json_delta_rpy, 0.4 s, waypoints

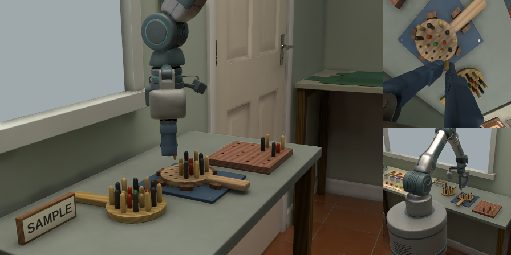R 646 -21 912, 0 0 -100, -43 90 0, 8. Base. Camera 235 839 1200, 37 -90 -25, -93 -38 -2

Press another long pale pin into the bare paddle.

{"arm": {"position": {"x": -0.5, "y": 0.2, "z": -37.8}, "rotation": {"roll": 0.2, "pitch": -0.2, "yaw": 0.0}, "grip": 0.01}, "base": {"forward": 0.3, "left": 0.1, "turn_left": 0.0}}
